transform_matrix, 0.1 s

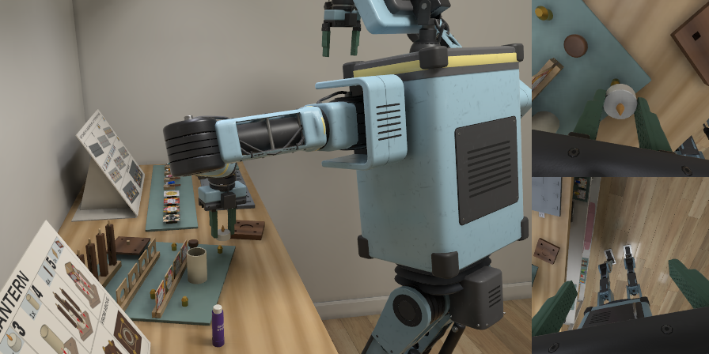R 417 -113 490, 0 0 -100, 0 -100 0, 110. L 304 387 69, 1 0 -100, -14 -99 0, 35. Base. Camera -634 963 578, 76 -57 -31, -60 -80 1
right matrix: 1.000 -0.001 0.002 0.417 -0.001 -1.000 0.000 -0.113 0.002 0.000 -1.000 0.490; gripper: 0.110
left matrix: 0.990 -0.138 0.009 0.304 -0.138 -0.990 0.001 0.387 0.008 -0.002 -1.000 0.069; gripper: 0.035
base: 0.000 0.000 0.000

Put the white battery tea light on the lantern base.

right matrix: 1.000 -0.001 0.003 0.417 -0.001 -1.000 0.001 -0.113 0.003 -0.001 -1.000 0.491
left matrix: 0.993 -0.121 0.009 0.333 -0.121 -0.993 0.001 0.342 0.008 -0.002 -1.000 0.072; gripper: 0.001
